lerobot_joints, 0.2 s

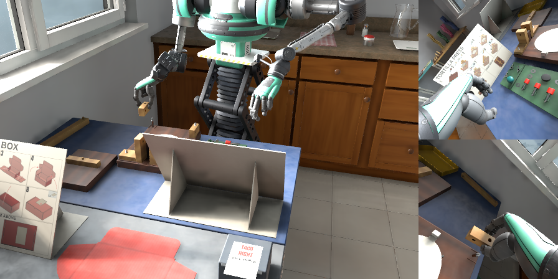R joints 9 8 -27 109 -30 -115 88, 403 -191 891, 2 0 -100, 27 -96 1, 19, tips 15 29 124, 24 62 126, 7 62 125, -10 42 56, -22 42 51. L joints 17 97 -39 126 56 -35 39, 397 330 967, 0 1 -100, -98 21 0, 35, tips 15 -22 124, 24 -71 125, 6 -72 126, -10 -40 66, -21 -39 60. Torso joints 353. Base. Camera 1605 827 1542, -77 -45 -46, -51 86 0
{"right_j1.pos": 8.8, "right_j2.pos": 7.7, "right_j3.pos": -26.5, "right_j4.pos": 109.3, "right_j5.pos": -29.9, "right_j6.pos": -114.9, "right_j7.pos": 87.6, "right_grip.pos": 19, "right_thumb_x.pos": 15.0, "right_thumb_y.pos": 28.5, "right_thumb_z.pos": 124.2, "right_index_x.pos": 23.6, "right_index_y.pos": 61.9, "right_index_z.pos": 125.6, "right_middle_x.pos": 6.7, "right_middle_y.pos": 62.4, "right_middle_z.pos": 124.8, "right_ring_x.pos": -9.9, "right_ring_y.pos": 42.1, "right_ring_z.pos": 56.0, "right_little_x.pos": -21.9, "right_little_y.pos": 41.7, "right_little_z.pos": 51.2, "left_j1.pos": 16.7, "left_j2.pos": 96.9, "left_j3.pos": -39.2, "left_j4.pos": 126.4, "left_j5.pos": 55.9, "left_j6.pos": -34.6, "left_j7.pos": 39.5, "left_grip.pos": 36, "left_thumb_x.pos": 15.0, "left_thumb_y.pos": -22.2, "left_thumb_z.pos": 124.1, "left_index_x.pos": 23.9, "left_index_y.pos": -71.5, "left_index_z.pos": 125.4, "left_middle_x.pos": 6.3, "left_middle_y.pos": -72.2, "left_middle_z.pos": 125.7, "left_ring_x.pos": -9.5, "left_ring_y.pos": -40.4, "left_ring_z.pos": 65.5, "left_little_x.pos": -21.4, "left_little_y.pos": -39.1, "left_little_z.pos": 59.7, "t1.pos": 352.6, "forward.pos": 0.0, "left.pos": 0.0, "turn_left.pos": 0.0}

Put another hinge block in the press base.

{"right_j1.pos": 4.4, "right_j2.pos": 4.4, "right_j3.pos": -26.4, "right_j4.pos": 110.1, "right_j5.pos": -34.7, "right_j6.pos": -113.7, "right_j7.pos": 87.8, "right_grip.pos": 4, "right_thumb_x.pos": 17.2, "right_thumb_y.pos": 49.6, "right_thumb_z.pos": 117.6, "right_index_x.pos": 21.8, "right_index_y.pos": 51.8, "right_index_z.pos": 122.3, "right_middle_x.pos": 5.6, "right_middle_y.pos": 52.8, "right_middle_z.pos": 120.8, "right_ring_x.pos": -10.4, "right_ring_y.pos": 41.6, "right_ring_z.pos": 56.7, "right_little_x.pos": -21.4, "right_little_y.pos": 41.3, "right_little_z.pos": 51.4, "left_j1.pos": 16.7, "left_j2.pos": 97.0, "left_j3.pos": -39.1, "left_j4.pos": 126.5, "left_j5.pos": 55.9, "left_j6.pos": -34.7, "left_j7.pos": 39.5, "left_grip.pos": 36, "left_thumb_x.pos": 15.2, "left_thumb_y.pos": -22.0, "left_thumb_z.pos": 124.1, "left_index_x.pos": 23.9, "left_index_y.pos": -71.5, "left_index_z.pos": 125.4, "left_middle_x.pos": 6.3, "left_middle_y.pos": -72.3, "left_middle_z.pos": 125.6, "left_ring_x.pos": -9.6, "left_ring_y.pos": -40.2, "left_ring_z.pos": 65.1, "left_little_x.pos": -21.2, "left_little_y.pos": -39.2, "left_little_z.pos": 59.6, "t1.pos": 352.2, "forward.pos": 0.0, "left.pos": -0.1, "turn_left.pos": 0.0}
